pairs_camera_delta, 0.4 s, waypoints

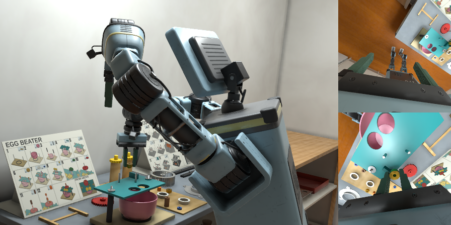R -157 203 1924, -9 98 16, -95 -4 -32, 26. L -159 -35 1449, -9 98 16, 26 -13 96, 110. Base. Camera 1544, 9 -98 -16

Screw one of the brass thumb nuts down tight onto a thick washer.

R: position x=-17 y=+3 z=-62 rotation rx=+2.3 ry=-24.2 rz=-4.1 grip=-26 | base forward=+0 left=+0 turn_left=+0.0
